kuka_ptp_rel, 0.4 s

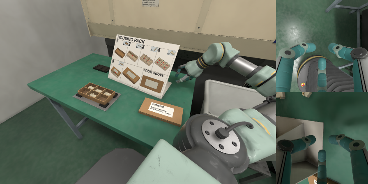R joints 96 122 -83 107 -105 81 -18, 261 -645 71, 56 -2 -83, -78 34 -53, 31, tips 0 -23 147, 20 12 147, -20 12 147. L joints 91 81 -81 133 -118 79 -13, 431 310 70, 47 -27 -84, 57 -63 52, 31, tips 0 23 146, 20 -12 147, -20 -12 146. Torso joints 249. Base. Head -48 41. Camera 78 -64 443, 50 -56 -66, -74 -67 0

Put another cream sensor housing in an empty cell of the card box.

R: PTP_REL {A1 -0.42, A2 -10.74, A3 -5.79, A4 -9.37, A5 -12.03, A6 -11.57, A7 15.05}
R: GRIP(30.5)
L: PTP_REL {A1 0.30, A2 0.02, A3 0.17, A4 0.04, A5 0.20, A6 0.36, A7 -0.14}
SET_torso({t1 -2.0})
